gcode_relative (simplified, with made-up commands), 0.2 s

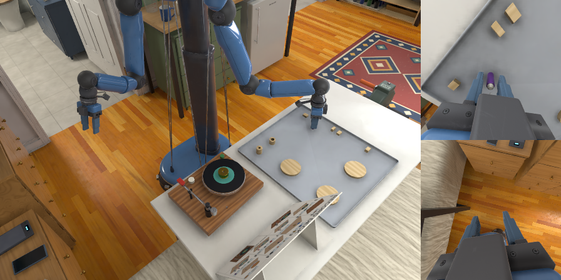R 523 -260 194, 38 -4 -92, -10 -100 0, 50. L 46 666 39, -1 5 -100, 100 9 0, 32. Base. Camera 1210 617 1109, -62 -28 -73, -34 94 -6

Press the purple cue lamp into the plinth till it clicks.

T2 G91 G1 X0.0 Y-0.2 Z-0.6 A0.0 B0.0 C0.0 S0.0
